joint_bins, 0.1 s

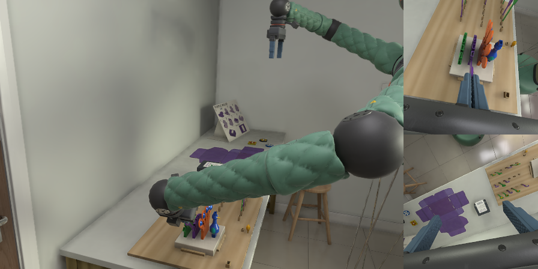R joints 114 42 -90 116 -67 96 -105, 633 -107 663, 0 0 -100, 0 100 0, 110. L joints 49 78 -76 85 135 -59 83, 670 601 160, 13 -69 -71, -98 -19 1, 2. Torso joints 859. Camera 198 1366 688, 46 -84 -26, -87 -49 3

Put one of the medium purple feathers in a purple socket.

128 128 128 128 128 128 128 255 127 127 128 129 127 130 128 0 128
